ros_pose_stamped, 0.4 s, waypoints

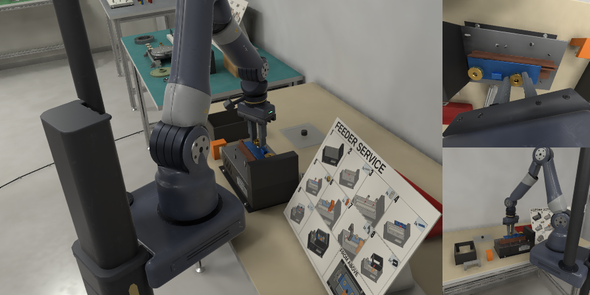R 392 90 979, 0 0 -100, -2 100 0, 27. Base. Camera -449 -792 1629, 54 69 -48, 75 -66 -10
pose: {position: {x: 0.3918, y: 0.0902, z: 0.9785}, orientation: {x: -0.009, y: 1.000, z: 0.000, w: 0.001}}
gripper: {position: 0.0267}
base: {forward: 0.0000, left: 0.0000, turn_left: 0.000}

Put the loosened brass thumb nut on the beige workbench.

pose: {position: {x: 0.4135, y: 0.1064, z: 1.0009}, orientation: {x: 0.130, y: 0.992, z: -0.001, w: 0.001}}
gripper: {position: 0.0000}
base: {forward: 0.0000, left: -0.0002, turn_left: 0.000}
